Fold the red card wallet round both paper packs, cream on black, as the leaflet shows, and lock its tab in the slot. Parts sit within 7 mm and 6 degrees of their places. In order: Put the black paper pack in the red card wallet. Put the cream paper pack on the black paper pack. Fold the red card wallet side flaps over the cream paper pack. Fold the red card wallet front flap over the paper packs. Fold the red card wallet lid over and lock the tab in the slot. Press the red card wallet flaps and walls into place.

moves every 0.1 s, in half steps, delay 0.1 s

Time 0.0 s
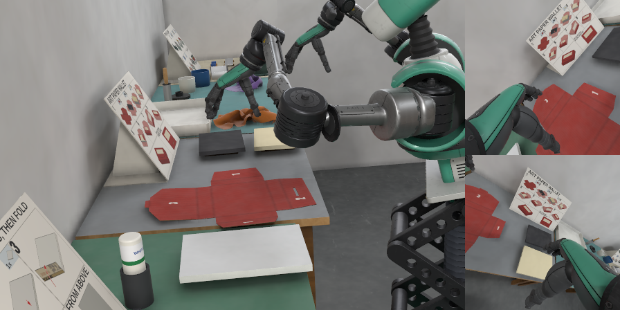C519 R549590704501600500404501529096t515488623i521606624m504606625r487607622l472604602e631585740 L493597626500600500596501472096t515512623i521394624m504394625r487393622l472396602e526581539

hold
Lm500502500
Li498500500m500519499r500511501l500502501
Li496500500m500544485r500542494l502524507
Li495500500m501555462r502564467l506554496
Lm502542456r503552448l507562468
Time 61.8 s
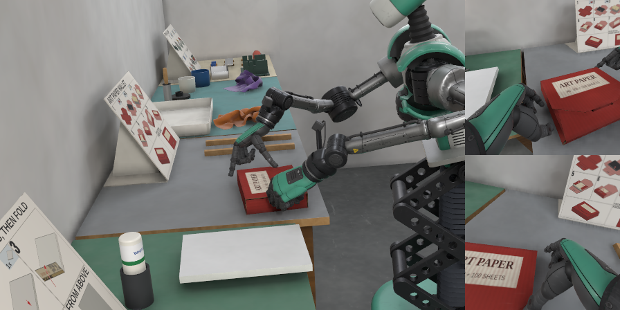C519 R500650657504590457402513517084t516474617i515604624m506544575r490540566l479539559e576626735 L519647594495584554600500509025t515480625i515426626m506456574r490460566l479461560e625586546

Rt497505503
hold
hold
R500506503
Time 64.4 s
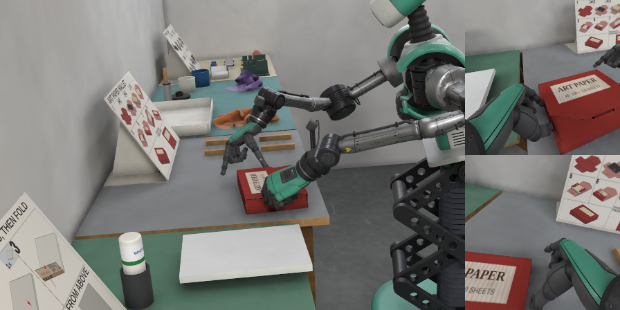C519 R494649659504590457402512517079t513479620i515604624m506544575r490540566l479539559e575624734 L516647596495584554600500509025t515480625i515426626m506456574r490460566l479461560e621586546

hold
Lt501501500
L500500506
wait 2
Li501500500
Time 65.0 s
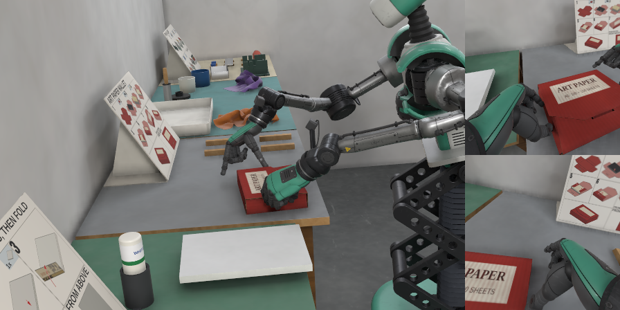C519 R494649659504590457402512517079t513479619i515604624m506544575r490540566l479539559e575624734 L516647597495584554600500509025t515481624i515426625m506456574r490460566l479461560e620586546

hold
Li501499500
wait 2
R500498506 L501496499t501500500
R500494511 L501492493
R502478521e497490520 L504478482
R503460528 L508460472
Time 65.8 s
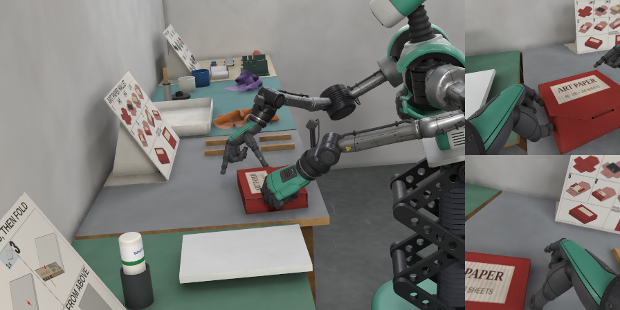C519 R494649660504590457402512517079t513479620i515604624m506544575r490540566l479539559e575624735 L516646596495584554600500509025t515481625i516425625m506456574r490460566l479461560e621586546

R505434535 L512436464
R509418537 L515420464i499501500e538508504
R510408538 L515408464
R510410538 L514410466
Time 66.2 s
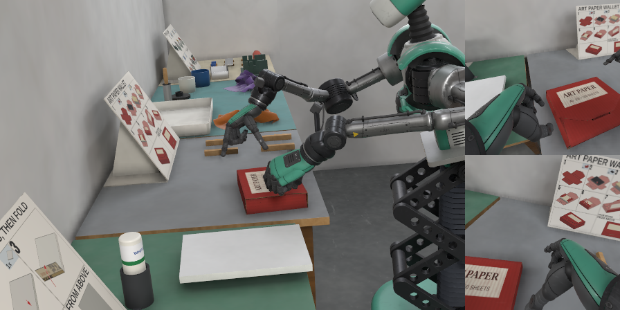C519 R495635667503590457402512517079t513479620i515604624m506544575r490540566l479539559e574620740 L519633589495584554600500509025t515481625i515425625m506456574r490460566l479461560e627586547

R509430531 L512430470
R506450520 L508450480
R502474510 L504474490
hold
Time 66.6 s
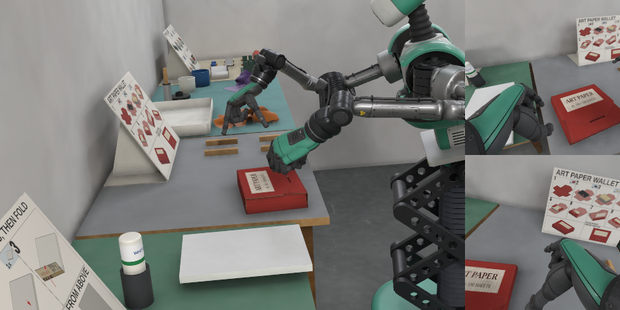C519 R497622673503590457402512517079t513479620i515604624m506544575r490540566l479539559e573615743 L521620584495584554600500509025t515481625i515426625m506456574r490460566l479461560e631587547

L500498500
hold
hold
hold
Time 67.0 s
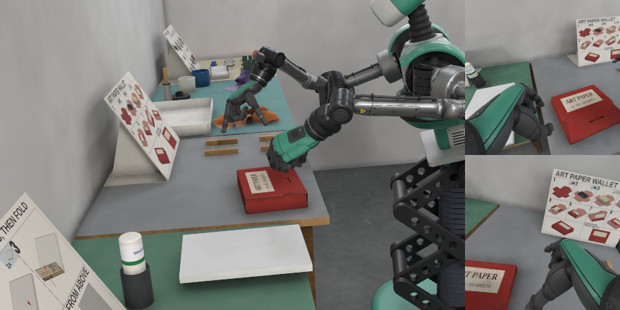C519 R497622673504590457402512517079t513479620i515604624m506544575r490540566l479539559e572614743 L521619584495584554600500509025t515481625i515426625m506456574r490460566l479461560e631587547

hold
hold
hold
hold
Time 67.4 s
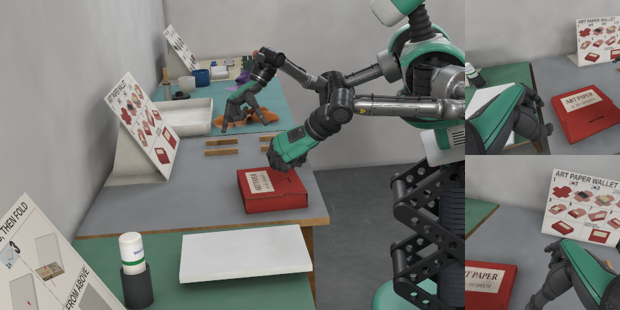C519 R497622673504590457402512517079t513479620i515604624m506544575r490540566l479539559e572614743 L521619584495584554600500509025t515481624i515426625m506456574r490460566l479461560e631587547

done
